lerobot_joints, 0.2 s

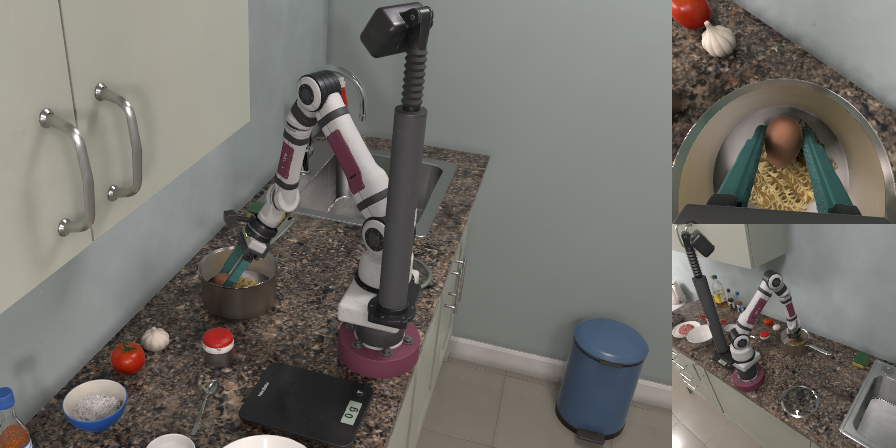R joints 24 34 131 90 34 17, 378 -42 55, 46 32 -83, 57 -82 0, 42. Camera -249 1157 949, 26 -84 -48, -95 -32 4
{"j1.pos": 24.3, "j2.pos": 34.5, "j3.pos": 131.4, "j4.pos": 90.2, "j5.pos": 33.9, "j6.pos": 17.1, "grip.pos": 52}

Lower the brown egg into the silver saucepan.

{"j1.pos": 24.3, "j2.pos": 35.3, "j3.pos": 131.4, "j4.pos": 91.9, "j5.pos": 34.0, "j6.pos": 15.4, "grip.pos": 50}
